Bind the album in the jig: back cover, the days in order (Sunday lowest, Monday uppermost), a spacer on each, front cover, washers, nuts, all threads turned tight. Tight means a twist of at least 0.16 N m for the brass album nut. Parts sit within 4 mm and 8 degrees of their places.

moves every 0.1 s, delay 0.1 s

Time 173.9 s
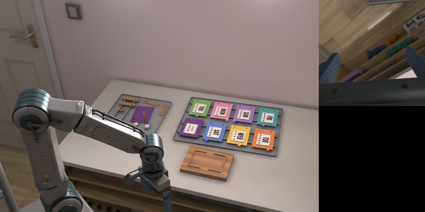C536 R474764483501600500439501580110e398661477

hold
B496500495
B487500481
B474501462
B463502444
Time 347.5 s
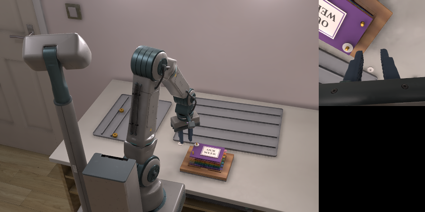C536 R502791589500600500404500471028e474664538

R492502562500542500500
R492507559500540500500
R494522540500528500500
R497537520500515500500
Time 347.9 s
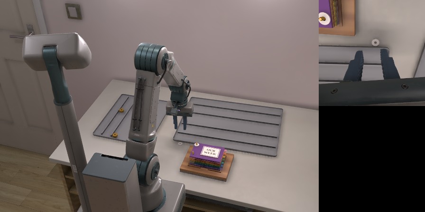C536 R497792612500600500403500525028e475669552

R500545505
R501543501
R500534500
R500523499
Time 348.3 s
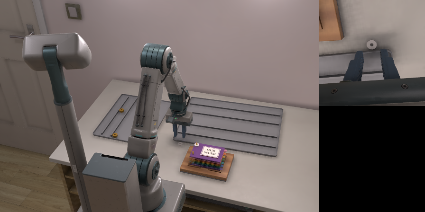C536 R496809614500600499405500532028e478677566

R500511499
hold
hold
hold
R499505499
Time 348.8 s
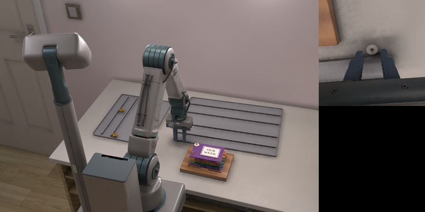C536 R496814614500600500405500532028e480680570

R499511498
R499514498
R500511499
R500506500
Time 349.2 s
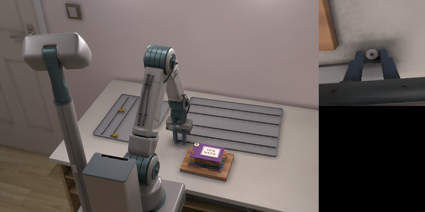C536 R496818614500600500405500532028e481682572

hold
hold
R500500500500501500497
R500500500500501500496
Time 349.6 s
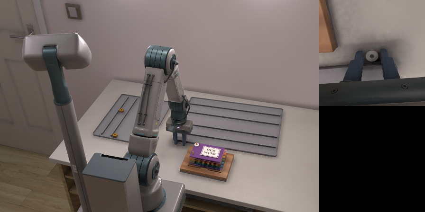C536 R496819614500600500405500532028e481683573

R500500500500500500500
R500500500500500500497
hold
R500500500500500500497
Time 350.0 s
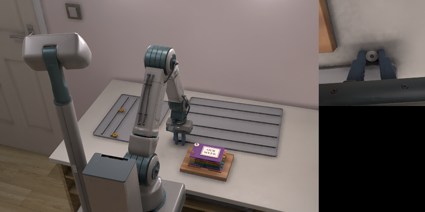C536 R496819614500600500405500532021e481683573

hold
hold
R500490500
R500478499
R500465499
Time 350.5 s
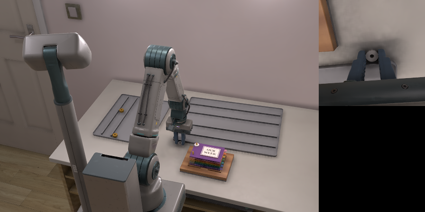C536 R496816614500600500405500532020e481682572

R500458499
R500454500
R501456496500497500500
R503465481500487500500
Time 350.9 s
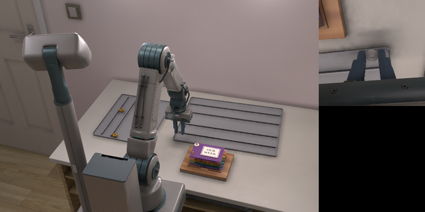C536 R496799613500600500405500532020e477674561

R507477464500476500500
R510489448500467500500
R510497443500463501500
R509503447499465501500
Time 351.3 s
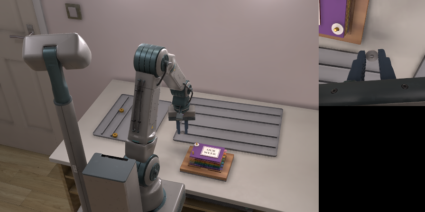C536 R500791598500600501400500497020e475667546

R507506457499471500500
R505506470500479500500
R503504481500487500500
R502502491500494500500
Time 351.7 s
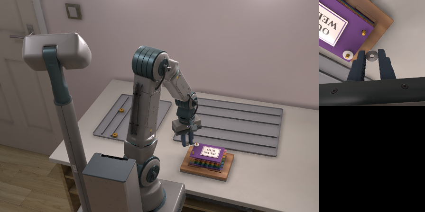C536 R504793583500600500408500462020e475664537

hold
hold
hold
R506502494
R511505489
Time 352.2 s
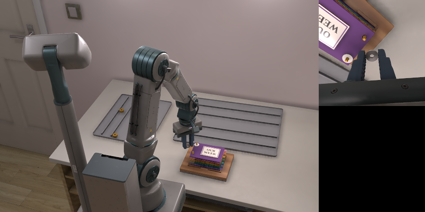C536 R504793581500600500409500459020e475664536

R512505488
R509504491
R505504495
R503505497
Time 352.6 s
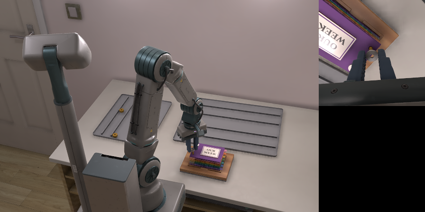C536 R509795577500600500409500459020e477665536

R501506500
R500507500
R500509500
R500510500
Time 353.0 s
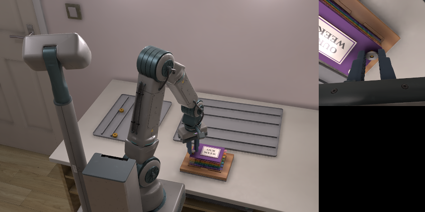C536 R509798577500600500409500459020e479665538

R500508501
hold
hold
hold
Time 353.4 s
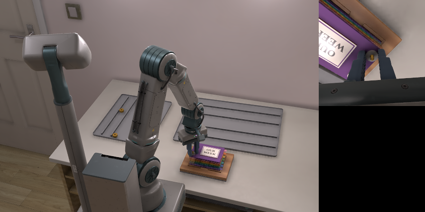C536 R509800577500600500409500459020e481666540

R500500500500499500507
hold
hold
hold
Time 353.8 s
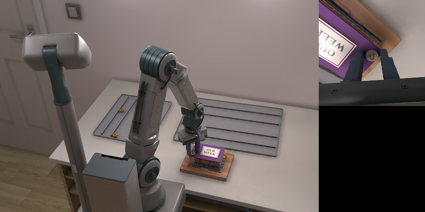C536 R509800577500600500409500458027e481666540

R500494500
R500483501
R493476510500499500500
R482476525500496500500
R471483541500492500500
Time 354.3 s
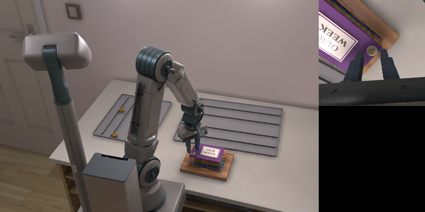C536 R509796577500600500409500458027e477665536

R463492551500490500500
R460500556500490500503
R459505558500490500500
R459507557500490500500
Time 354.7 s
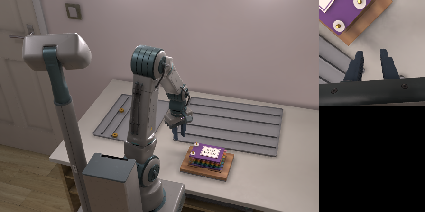C536 R493791596500600500415500447029e473665541

R459508556500489500500
R460510556500489500500
R460511557501490500500
R460512557501490500500
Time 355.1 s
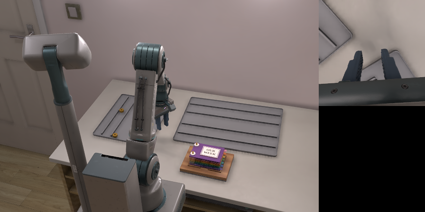C536 R475794618501600499424500435030e472671557

R460511557501490500500
R460511556500490501500
R460511556500490501500
R460511556501489500500
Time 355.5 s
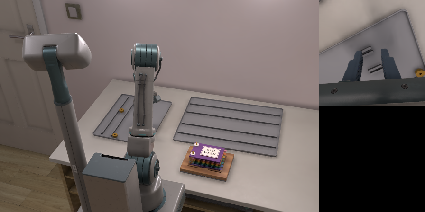C536 R457799639500600499433500425030e468681574

R459511557501489500500
R459511556501490500500
R461512555500490500500
R465514550501491500500
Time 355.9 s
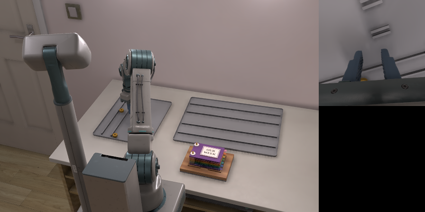C536 R439803661500600499445500416030e461696590

R470516542501492500500
R479514531501494500500
R486511521
R493507512501498500500
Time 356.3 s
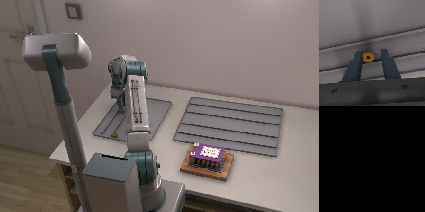C536 R426809677501600499455500411030e452714601

hold
hold
hold
hold
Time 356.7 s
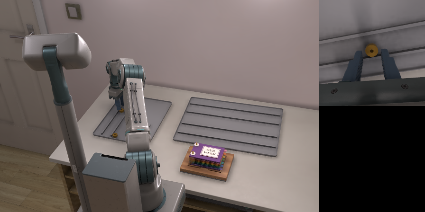C536 R424811680501600500456500410030e450718603

R500506500
R500512500
R500515500
R500511500
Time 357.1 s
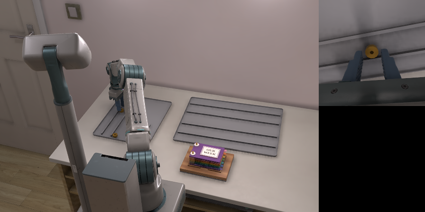C536 R424813680501600500456500410030e450719603

R500507500
hold
R501501500
hold
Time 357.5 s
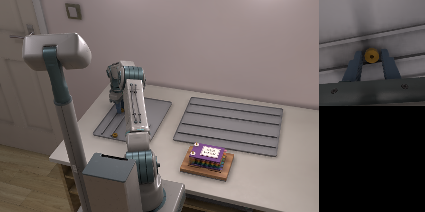C536 R423817680501600500456500410030e450720604

R501500500500500500488
R500500500
hold
hold
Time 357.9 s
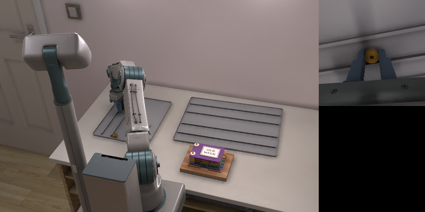C536 R424817680501600500456500410022e450720604

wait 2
R500490500
R501479498
R507469491500498501500
R515467482500495500500
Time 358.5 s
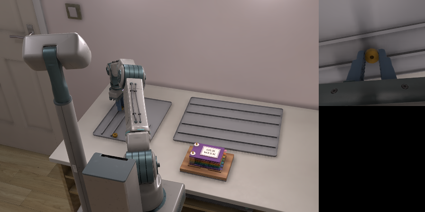C536 R424811679501600500456501410022e450718603

R527468469500491500500
R536471459499488500500
R542473452499486500500
R542474451499486500500
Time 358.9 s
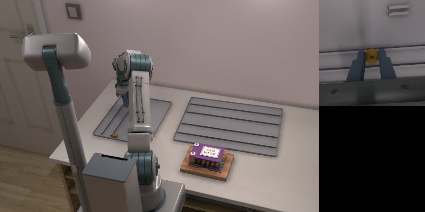C536 R436799667500600500469501405022e459702594

R542477450500486500500
R543480449500485500500
R544486449499485500500
R544491448499485500500
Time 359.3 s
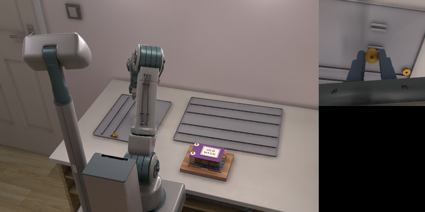C536 R455790648500600501489501401022e471685578

R544497448499485500500
R545500448500485500500
R545501448500485500500
R545501448499485500500
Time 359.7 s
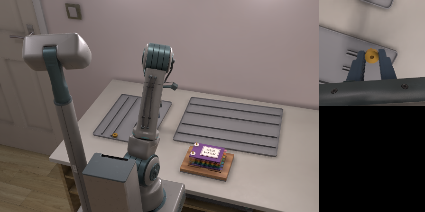C536 R474789629500600501510501400022e479675562

R544501448499485500500
R544502448500485500500
R543502449500485500500
R541502451500485500500
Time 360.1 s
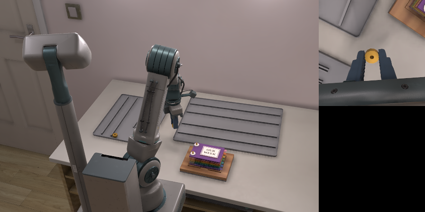C536 R493790609500600501530501405022e484670548

R536504458499487500500
R530506466500490500500
R521506477500493500500
R513504485500495500500
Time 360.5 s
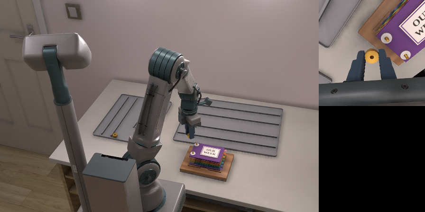C536 R508792594500600501545501411022e487668538

R506502493
hold
hold
hold
R506502497499500500500
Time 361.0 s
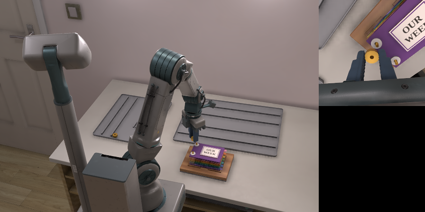C536 R511792592500600501548501412022e489668536

R511505495
R509506496
R504506498
R500506500
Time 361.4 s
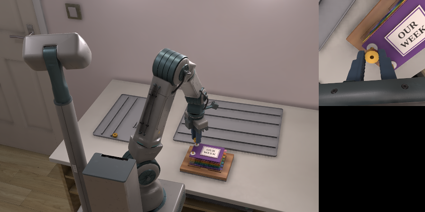C536 R514794590500600500548500412022e491669537

R500506500
R500506500
R500506500
hold
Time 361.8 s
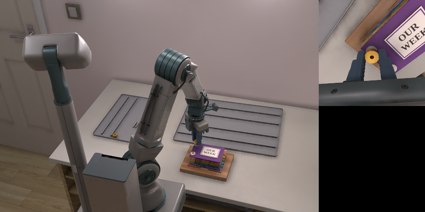C536 R514796590500600500548500412022e492669538

hold
hold
R500500500500524500500
R500500500500548499500
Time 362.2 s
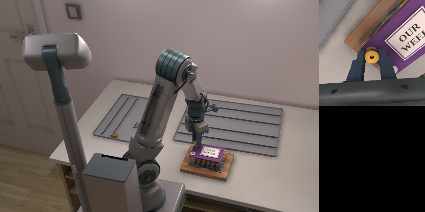C536 R514797590500600500548500412022e493670539

R500500501500562499500
R500500501500562500500
R500500501500562500500
R499500501500562500500
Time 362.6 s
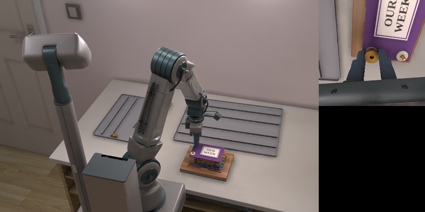C536 R514797590500600500476500403022e489669542

R499500501500562499500
R499501501500563500500
R500501501500563500500
R500501501500562500500
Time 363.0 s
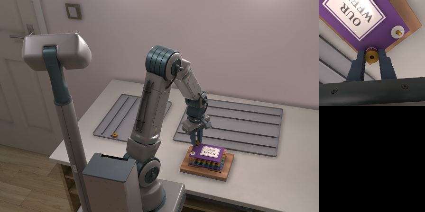C536 R514797590500600500411500455022e485669545

R499501501500562500500
R499501501500562500500
R499501501500562500500
R499501501500562500500
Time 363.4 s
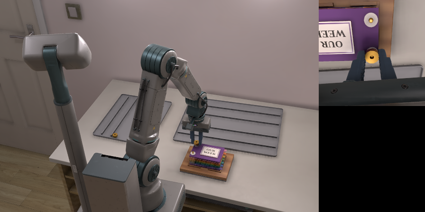C536 R514797590500600500408500539022e481669548

R499501501500562500500
R499501501500562500500
R499501501500562500500
R499501501500563500500
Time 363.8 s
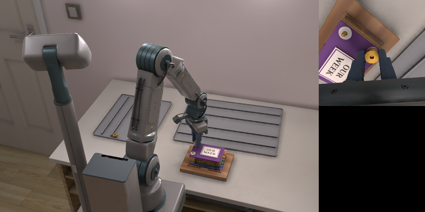C536 R514797590500600500469500595022e477669550

R499501501500563501500
R499501501500562501500
R499501501500562500500
R499501501500562500500
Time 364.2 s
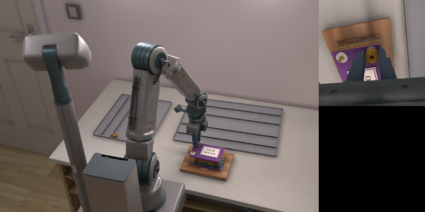C536 R514798590500600500553500585022e473669554

R499501501500562500500
R499501501500562501500
R499501501500563501500
R499501501499563501500
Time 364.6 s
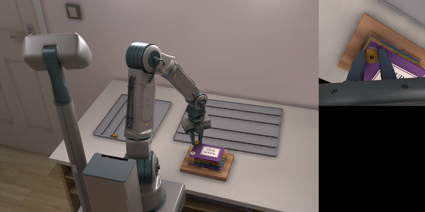C536 R514797590500600500599500516022e468671558

R499502501499562501500
R498502501499562501500
R498502500499562501500e471517530
R498502500499559501500e459528543
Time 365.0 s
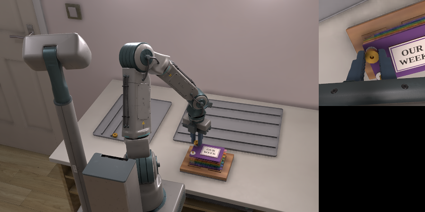C536 R514797590500600500576500435022e461673563

R499502502500542500500e464527538
R499502502500523500500e478519524
R499502501500512500500e485516518
R499502501500510500500e484520520
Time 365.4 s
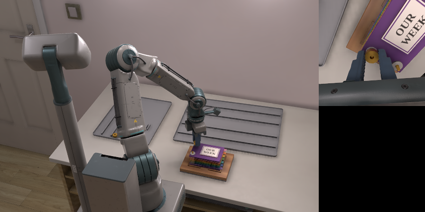C536 R514797590501600500525500403022e448682575

R499502501500510500500e481525524
R499502501500510501500e480530526
R500502501500510501500e480535528
R500502501500510500500e479542530
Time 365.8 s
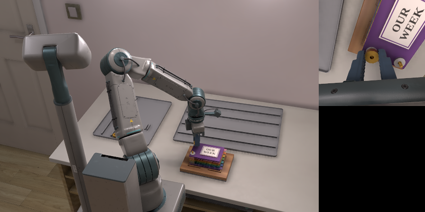C536 R514797590500600500510500401022e440691583

R500502501500509500500e479550532
R500502501500509500500e480561533
R500502501500510500500e483575534
R500502501501510500510e488592534
